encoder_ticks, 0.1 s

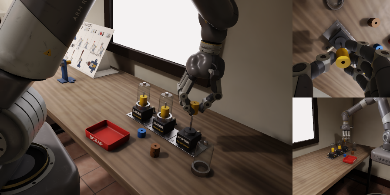R joints 33 25 39 101 -35 73 -151, 579 -7 158, -4 5 -100, -78 62 6, 23, tips 0 -22 175, 30 16 177, 0 25 179, -30 18 177. Torso joints 676. Camera 44 -416 485, 57 70 -43, 80 -60 6
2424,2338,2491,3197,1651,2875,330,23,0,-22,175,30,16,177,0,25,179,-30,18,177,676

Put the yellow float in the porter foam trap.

2425,2336,2492,3204,1653,2868,333,9,0,-15,173,30,16,177,0,14,176,-30,18,177,676
